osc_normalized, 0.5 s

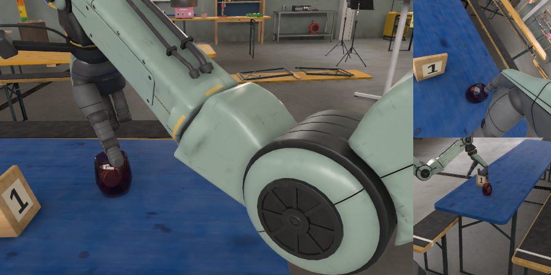R 529 458 894, -14 -21 -97, 91 36 -21, 83, tips 19 -13 147, 20 125 148, 8 52 90, -13 49 80. Camera 61 302 1116, 91 0 -41, -1 -100 -2

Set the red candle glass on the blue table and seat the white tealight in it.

[0.053, 0.037, -0.274, 0.000, 0.000, 0.000, -0.44, 0.000, 0.000, 0.000, 0.000, 0.000, 0.000, 0.000, 0.000, 0.000, 0.000, 0.000, 0.000]
